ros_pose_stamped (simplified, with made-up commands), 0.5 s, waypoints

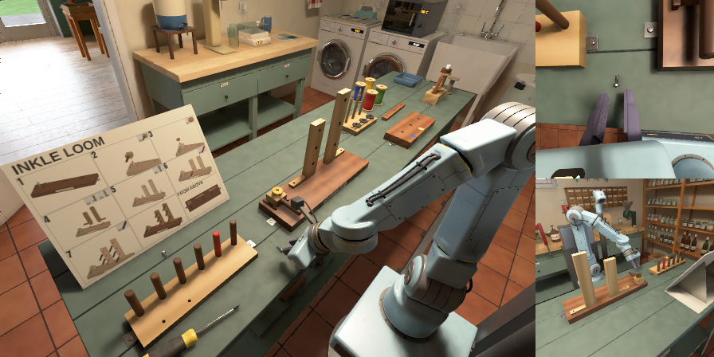R 362 216 38, 62 11 -77, 18 -98 1, 22. Camera 140 576 601, 51 -57 -65, -72 -70 5
pose: {position: {x: 0.3623, y: 0.2162, z: 0.0380}, orientation: {x: -0.938, y: -0.086, z: -0.335, w: 0.027}}
gripper: {position: 0.0220}

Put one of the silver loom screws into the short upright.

pose: {position: {x: 0.3601, y: 0.2259, z: 0.0355}, orientation: {x: -0.939, y: 0.002, z: -0.343, w: -0.008}}
